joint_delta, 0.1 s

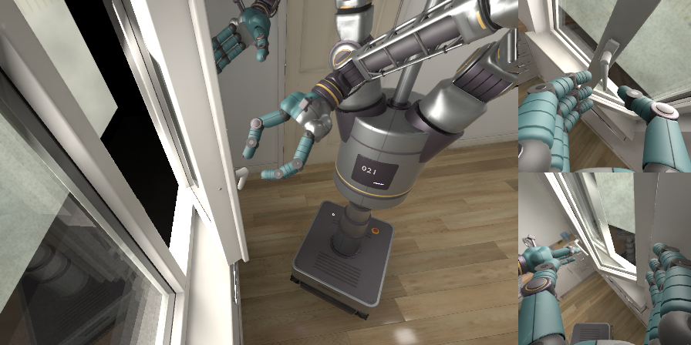R joints 96 -11 -8 137 64 88 -43, 272 -546 1497, 94 13 -33, 4 -96 -27, 202, tips 0 -119 232, 37 116 235, 0 116 235, -37 116 235. L joints -9 50 49 136 48 -68 59, 542 -287 1346, 73 -42 -53, -21 -89 40, 56, tips 0 44 232, 37 -40 235, 0 -40 235, -37 -40 235. Torso joints 341. Camera 981 -13 1810, -60 -39 -70, -50 86 -5

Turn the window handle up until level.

R500500500500499501500500 L482513496494507475516499t500499500i500500500m500500500r500500500
